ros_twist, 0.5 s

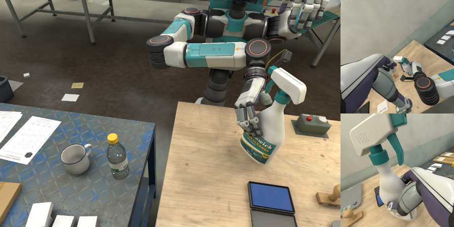R 670 55 1043, 59 53 -62, 67 -74 0, 50, tips 16 15 122, 21 79 123, 4 79 123, -12 78 119, -28 74 107. L 509 59 1276, 0 0 -100, -100 0 0, 93, tips 15 10 122, 21 -103 119, 4 -105 123, -13 -106 119, -28 -102 98. Camera 1096 -155 1467, -71 -8 -70, -15 99 3

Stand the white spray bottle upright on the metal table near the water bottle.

right_twist: {linear: {x: -0.047, y: -0.131, z: 0.000}, angular: {x: 0.00, y: 0.00, z: -0.04}}
right_gripper: {position: 0.035}
right_thumb: {thumb_x: 0.000, thumb_y: 0.000, thumb_z: 0.000}
right_index: {index_x: 0.000, index_y: 0.000, index_z: 0.000}
right_middle: {middle_x: 0.000, middle_y: 0.000, middle_z: 0.000}
right_ring: {ring_x: 0.000, ring_y: 0.000, ring_z: 0.000}
right_little: {little_x: 0.000, little_y: 0.000, little_z: 0.000}
left_twist: {linear: {x: -0.001, y: -0.002, z: 0.000}, angular: {x: 0.00, y: 0.00, z: 0.00}}
left_gripper: {position: 0.093}
left_thumb: {thumb_x: 0.000, thumb_y: 0.000, thumb_z: 0.000}
left_index: {index_x: 0.000, index_y: 0.000, index_z: 0.000}
left_middle: {middle_x: 0.000, middle_y: 0.000, middle_z: 0.000}
left_ring: {ring_x: 0.000, ring_y: 0.000, ring_z: 0.000}
left_little: {little_x: 0.000, little_y: 0.000, little_z: 0.000}
